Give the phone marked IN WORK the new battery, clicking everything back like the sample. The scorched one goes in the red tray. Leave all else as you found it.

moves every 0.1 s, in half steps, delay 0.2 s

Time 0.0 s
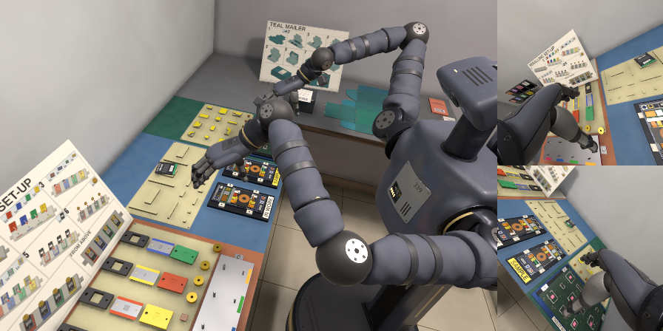C540 R544652502500600500400500491096t515488623i521606624m504606625r487607622l472604602e643584525 L497642401500600500600500510096t515512623i521394624m504394625r487393622l472396602e554621334

hold
R500494500 L500494500
R500480500e500482500 L500480500e500482500
R500464500e500464500 L502464499e500464500
R502454499e500458500 L502454499e500456500
R502450499e503460501 L502452499e501454502
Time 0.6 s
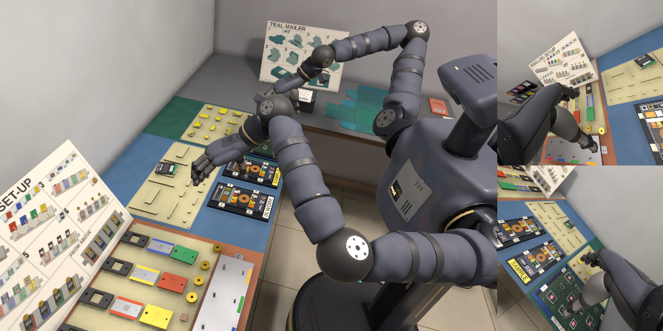C540 R544648502500600500400500491096t515488623i521606624m504606625r487607622l472604602e643580525 L497637401500600500600500510096t515512623i521394624m504394625r487393622l472396602e554617334

R500454500e502460499 L500454500e501456502
R500464500e500462500 L500464500e500464500
R500478500e496462501 L500478500e499472498
hold
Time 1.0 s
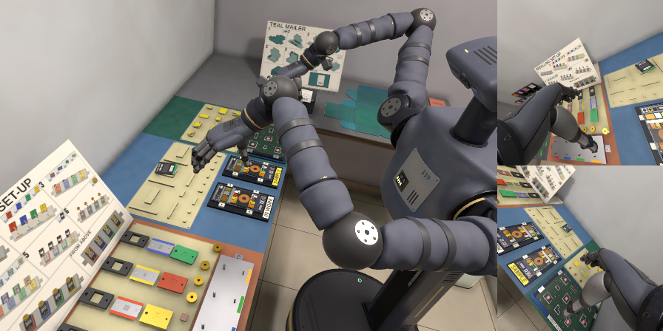C540 R544637502500600500400500491096t515488623i521606624m504606625r487607622l472604602e643572525 L497627401500600500600500510096t515512623i521394624m504394625r487393622l472396602e554608334

hold
hold
hold
hold
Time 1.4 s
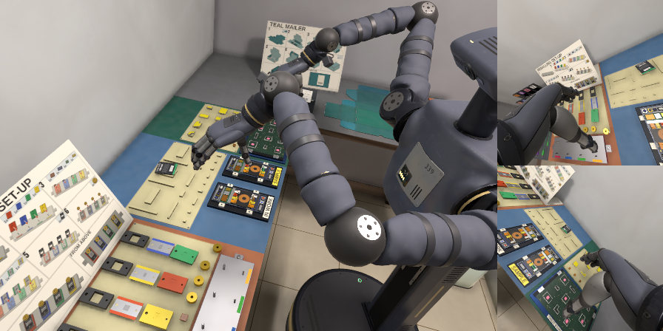C540 R544637502500600500400500490096t515488623i521606624m504606625r487607622l472604602e643569525 L497627401500600500600500510096t515512623i521394624m504394625r487393622l472396602e554606334

B500500498
B500500492
B500500481
B500500470
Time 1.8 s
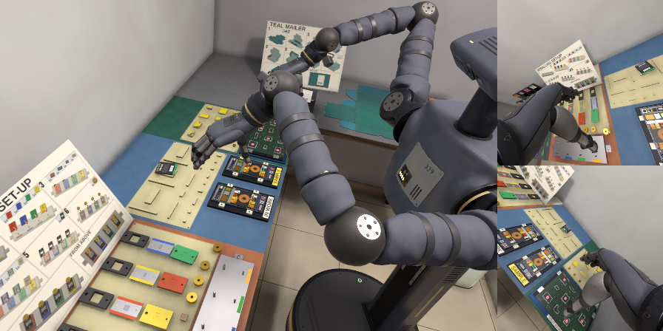C540 R545637503500600500400500492096t515488623i521606624m504606625r487607622l472604602e644569525 L497627403500600500600500508096t515512623i521394624m504394625r487393622l472396602e553606335

R502500503 L501498504 B500500461
B500500452
B500500444
R503500501 B500500438
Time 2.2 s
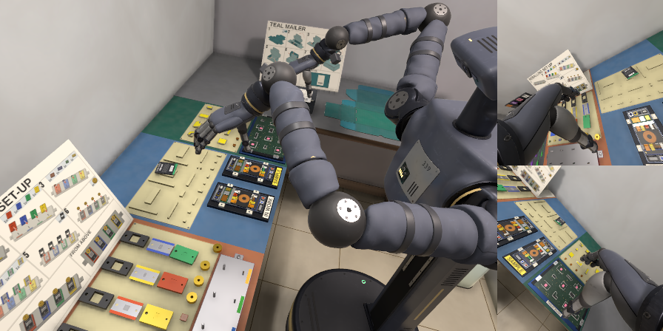C540 R557637514500600500400500503096t515488623i521606624m504606625r487607622l472604602e658569524 L498626420500600500600500497096t515512623i521394624m504394625r487393622l472396602e546606346

L501500502 B500500433
B500500428
B500500424
B500500422
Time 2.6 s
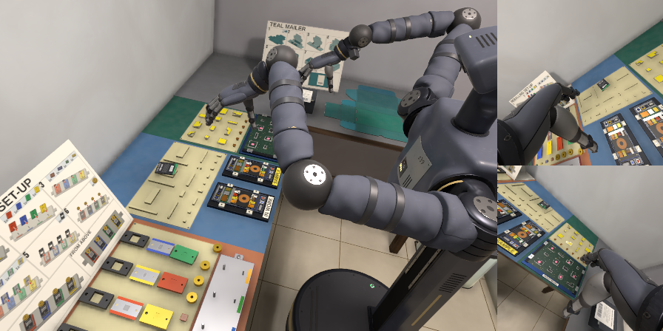C540 R581637530500600500403500523096t515488623i521606624m504606625r487607622l472604602e682569520 L504626451500600500597500477096t515512623i521394624m504394625r487393622l472396602e536606369

B500500421
B500500422
B500500425
B500500429
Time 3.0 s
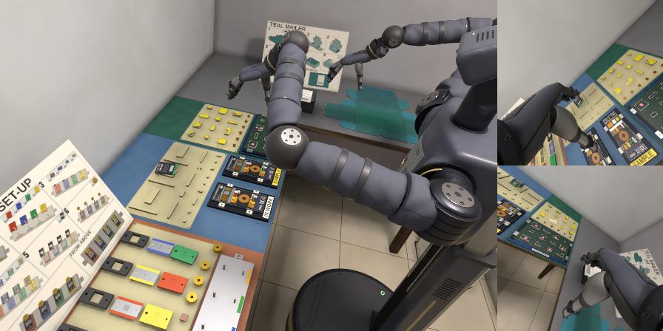C540 R613637543500600500411500546096t515488623i521606624m504606625r487607622l472604602e709569508 L519626484500600500589500454096t515512623i521394624m504394625r487393622l472396602e530606397

B500500434
B500500440
B500500447
B500500455
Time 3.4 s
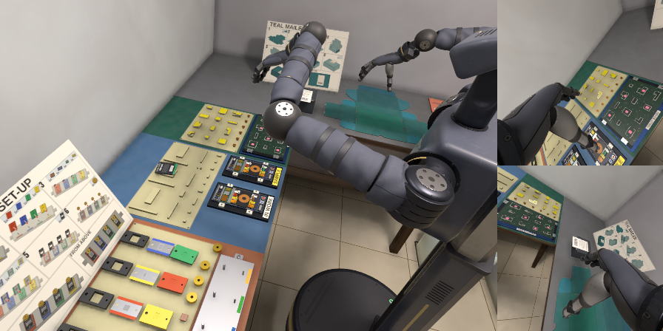C540 R642637547500600500423500563096t515488623i521606624m504606625r487607622l472604602e729569493 L538626508500600500577500437096t515512623i521394624m504394625r487393622l472396602e531606421

B500500464
R497498499 L498500497 B500500473
B500500484
R494500499 L496500498 B501500494
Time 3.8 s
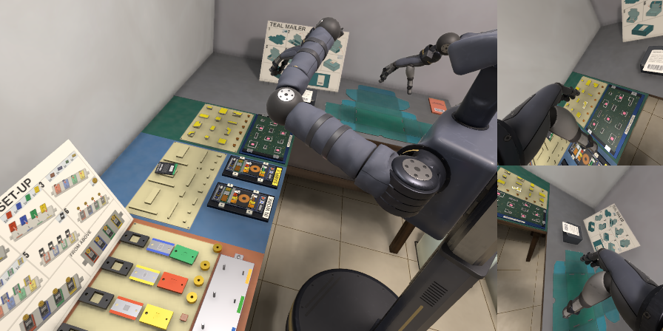C540 R659637546500600500431500572096t515488623i521606624m504606625r487607622l472604602e738569483 L551626520500600500570500428096t515512623i521394624m504394625r487393622l472396602e534606434

L496500498 B510500500
R497500499 B524500501
B538500501
B545500501
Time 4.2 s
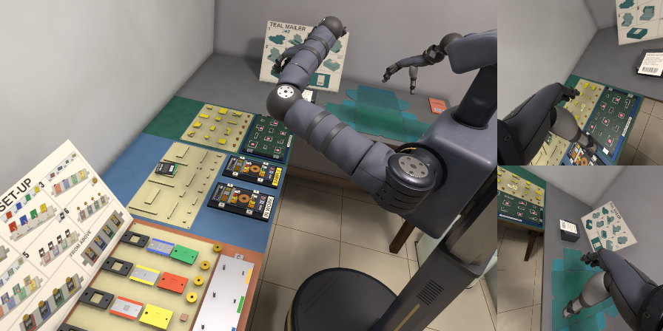C540 R657636548499600500431499573096t515488623i521606624m504606625r487607622l472604602e736569485 L550625523499600501569501427096t515512623i521394624m504394625r487393622l472396602e530606438

B544500501
B535500501
B519500501
B505500504
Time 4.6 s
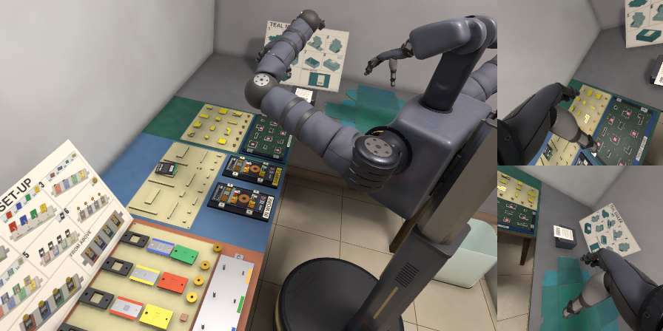C540 R643637564500600499431501573096t515488623i521606624m504606625r487607622l472604602e723569499 L535627538500600500569499428096t515512623i521394624m504394625r487393622l472396602e518606451

B499500514
B498500528
R494500502 L493502500 B499500542
B500500554
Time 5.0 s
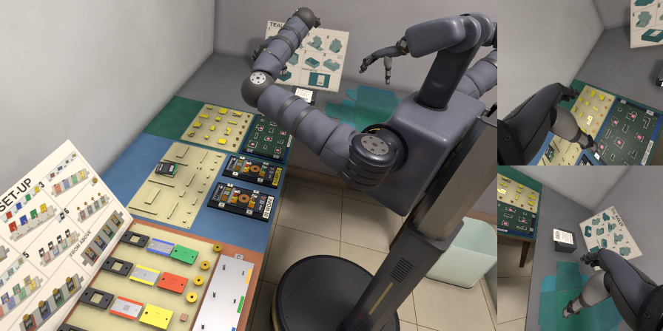C540 R638637564500600500428500570096t515488623i521606624m504606625r487607622l472604602e719569504 L531626534500600500572500431096t515512623i521394624m504394625r487393622l472396602e516606448

B501500563
L499498496 B500500568
R501498497 B500500571
B500500572
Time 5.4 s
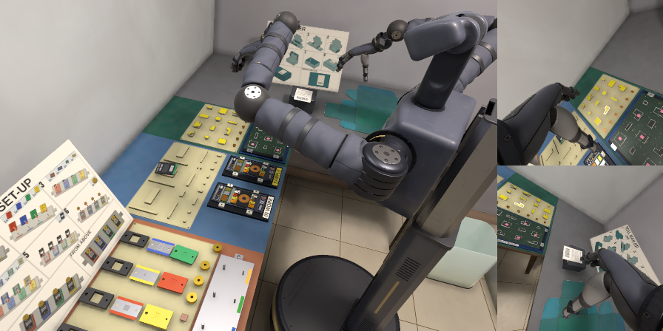C540 R610637563500600500416500555096t515488623i521606624m504606625r487607622l472604602e702569519 L511626513500600500584500445096t515512623i521394624m504394625r487393622l472396602e513606426

B500500570
B500500565
B500500557
B500500547
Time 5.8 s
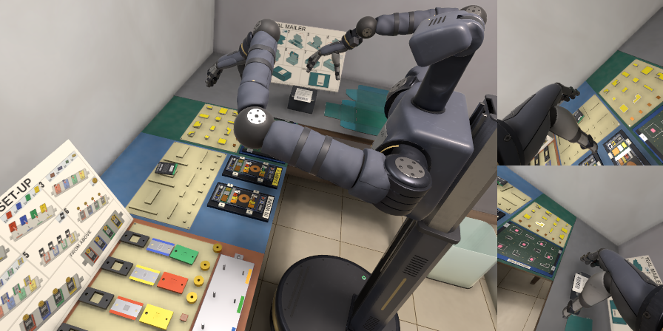C540 R580637555500600500407500536096t515488623i521606624m504606625r487607622l472604602e679569532 L494627486500600500593500464096t515512623i521394624m504394625r487393622l472396602e515606400

B500500534
L502500503 B500500521
R504500502
L502500503
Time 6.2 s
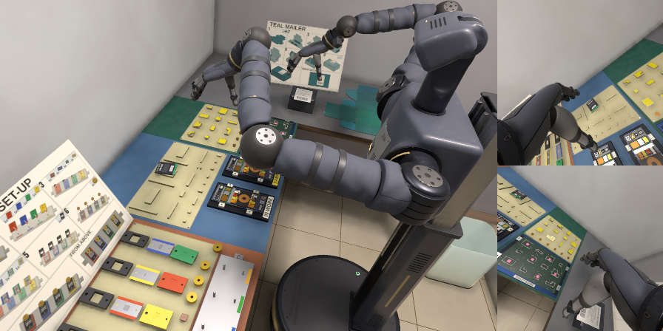C540 R566637549500600500403500525096t515488623i521606624m504606625r487607622l472604602e667569537 L488626470500600500597500475096t515512623i521394624m504394625r487393622l472396602e518606388

hold
hold
R500500500
hold
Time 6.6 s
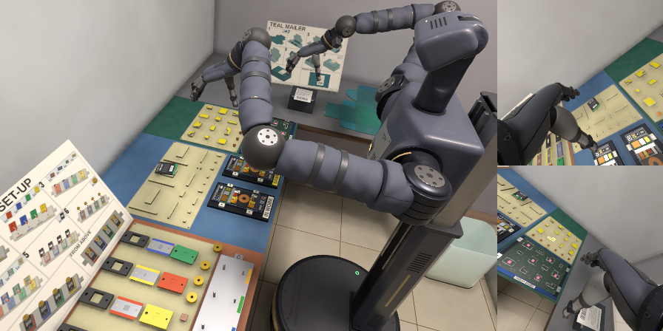C540 R566637549500600500403500525096t515488623i521606624m504606625r487607622l472604602e667569537 L488626470500600500597500475096t515512623i521394624m504394625r487393622l472396602e518606388

R500500500
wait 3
Rm500498500
Ri498500500m500481499r500489501l500498501
Ri496500500m500456485r500458494l502476507
Ri495500500m502445462r502437467l506446496
